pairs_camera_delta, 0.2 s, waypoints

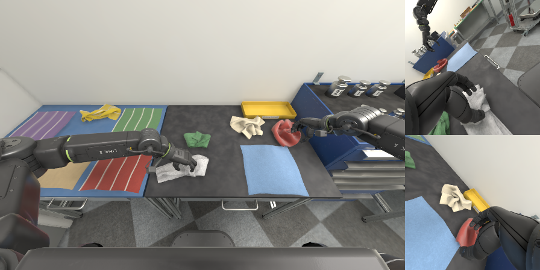R 408 2 575, 0 64 77, -18 -76 63, 44, tips 13 11 104, 18 67 105, 3 68 105, -11 68 102, -23 70 92. L -73 140 560, -1 64 77, -100 3 -3, 40, tips 13 -13 105, 20 -66 106, 5 -66 106, -8 -34 55, -18 -33 50. Base. Head 0 50. Camera 1396, 0 -64 -77

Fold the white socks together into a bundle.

R: position x=+0 y=+0 z=+0 rotation rx=+0.0 ry=+0.0 rz=+0.0 grip=+1 thumb thumb_x=+0 thumb_y=+0 thumb_z=+0 index index_x=+0 index_y=+0 index_z=+0 middle middle_x=+0 middle_y=+0 middle_z=+0 ring ring_x=+0 ring_y=+1 ring_z=+0 little little_x=+0 little_y=+0 little_z=+0 | L: position x=+26 y=+5 z=+2 rotation rx=-0.1 ry=+2.7 rz=+2.6 grip=+1 thumb thumb_x=+0 thumb_y=+0 thumb_z=+0 index index_x=+0 index_y=+0 index_z=+0 middle middle_x=+0 middle_y=+0 middle_z=+0 ring ring_x=+0 ring_y=+0 ring_z=+0 little little_x=+0 little_y=+0 little_z=+0 | base forward=+0 left=+0 turn_left=+0.0 | head pan=+0.1 tilt=+0.0
